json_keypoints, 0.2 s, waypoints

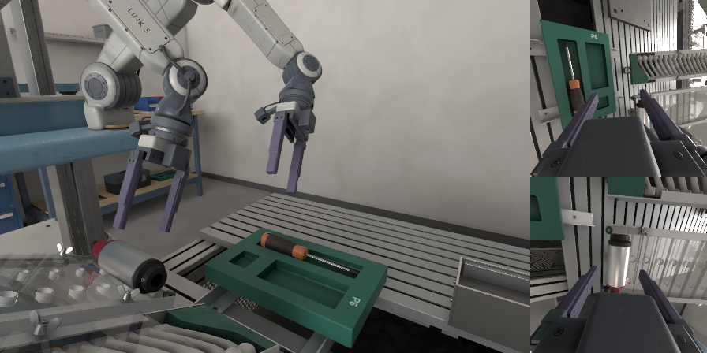R 616 16 170, -1 -44 -90, -1 -90 44, 75. L 764 203 224, 20 -63 -75, 0 -77 64, 75. Camera 1042 -246 384, -55 78 -29, 82 57 -1
{"right": {"points": [616.9, 68.9, 277.7, 616.6, 59.2, 149.0, 615.5, -26.2, 190.5]}, "left": {"points": [740.2, 278.5, 314.4, 764.3, 166.7, 254.7, 764.5, 239.8, 193.7]}}

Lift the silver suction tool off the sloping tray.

{"right": {"points": [616.4, 61.4, 261.2, 616.2, 51.7, 132.5, 615.0, -33.7, 174.0]}, "left": {"points": [740.2, 278.6, 314.3, 764.3, 166.7, 254.5, 764.4, 239.9, 193.5]}}
